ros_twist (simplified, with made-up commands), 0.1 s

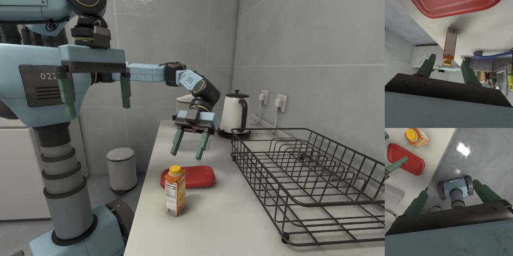R 476 1 258, 0 0 -100, 0 -100 0, 110. L 597 153 130, 24 -70 -67, 96 28 4, 62. Camera 887 -176 345, -60 73 -31, 77 64 2

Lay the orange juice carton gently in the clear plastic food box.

right_twist: {linear: {x: 0.000, y: 0.000, z: 0.000}, angular: {x: 0.00, y: 0.00, z: 0.00}}
right_gripper: {position: 0.110}
left_twist: {linear: {x: 0.014, y: -0.016, z: 0.008}, angular: {x: -0.14, y: 0.05, z: 0.08}}
left_gripper: {position: 0.062}
